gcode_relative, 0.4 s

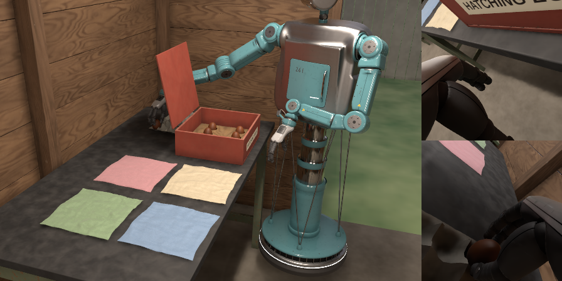R 472 -625 847, 19 2 -98, 97 12 19, 38, tips 15 19 124, 21 72 125, 4 73 126. L 270 -30 797, -10 0 -99, -99 0 10, 96, tips 15 12 123, 21 -106 124, 4 -106 125. Base. Camera 1791 937 1618, -68 -62 -39, -68 74 1

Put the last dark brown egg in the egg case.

T1 G91 G1 X0.3 Y0.1 Z8.3 A0.0 B0.0 C0.0 S23.2
